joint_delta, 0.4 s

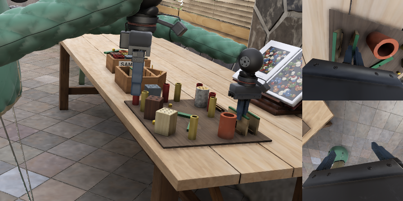R joints 102 77 -79 109 -80 110 -147, 639 -541 1076, 0 0 -100, 0 -100 0, 110. L joints 97 5 -108 49 107 -81 -28, 1016 -49 851, 0 0 -100, -94 -35 0, 7. Torso joints 525. Camera 660 -1409 1310, 2 95 -30, 100 1 9

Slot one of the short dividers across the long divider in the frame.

R500500500501500500500500 L545517506525520468520493
